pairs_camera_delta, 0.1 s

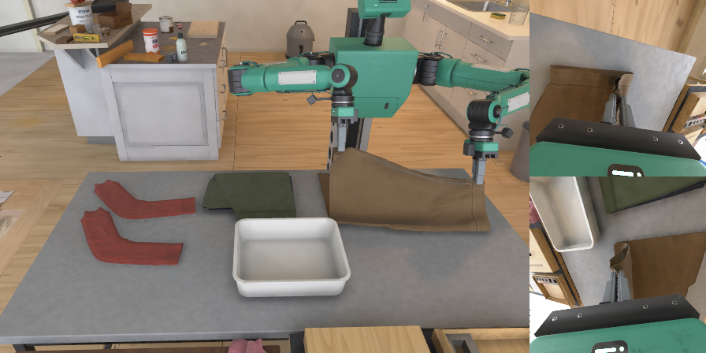R 231 -89 1219, 0 98 17, -2 -17 98, 2. L 655 11 1238, 1 98 18, 2 17 -98, 8. Base. Camera 815, 1 -83 -55

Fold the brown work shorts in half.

R: position x=-1 y=+2 z=+30 rotation rx=-2.0 ry=+0.0 rz=+0.0 grip=+1 | L: position x=+0 y=-1 z=+16 rotation rx=-2.0 ry=-0.1 rz=+0.0 grip=-2 | base forward=+0 left=+0 turn_left=+0.0
